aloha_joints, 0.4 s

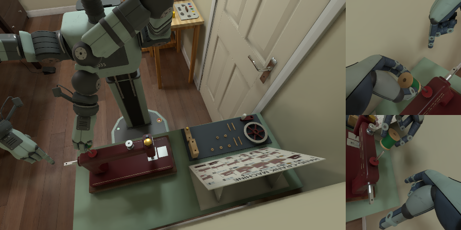R joints 146 63 48 117 50 -18 -72, 464 -243 311, -1 1 -100, 75 66 0, 61, tips 13 -10 103, 13 90 104, 5 37 62, -8 34 55. L joints 140 0 63 104 43 -3 14, 465 -108 328, -4 -25 -97, -98 18 -1, 24, tips 13 -19 104, 20 -55 105, 5 -56 105, -8 -36 47. Torso joints 781. Base. Camera 750 114 849, -52 12 -85, 24 97 0
[2.448, 0.008, 1.096, 1.817, 0.749, -0.055, 0.249, 0.29, 0.013, -0.019, 0.104, 0.020, -0.055, 0.105, 0.005, -0.056, 0.105, -0.008, -0.036, 0.047, 2.553, 1.098, 0.836, 2.034, 0.878, -0.309, -1.250, 0.75, 0.013, -0.010, 0.103, 0.013, 0.090, 0.104, 0.005, 0.037, 0.062, -0.008, 0.034, 0.055, 0.781, 0.000, 0.000, 0.000]

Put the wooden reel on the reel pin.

[2.444, -0.025, 1.103, 1.784, 0.751, -0.062, 0.258, 0.11, 0.014, -0.032, 0.101, 0.019, -0.049, 0.104, 0.005, -0.050, 0.103, -0.008, -0.036, 0.047, 2.552, 1.098, 0.836, 2.034, 0.877, -0.309, -1.250, 0.75, 0.013, -0.010, 0.103, 0.013, 0.089, 0.104, 0.005, 0.037, 0.063, -0.009, 0.034, 0.055, 0.781, 0.000, 0.000, 0.000]
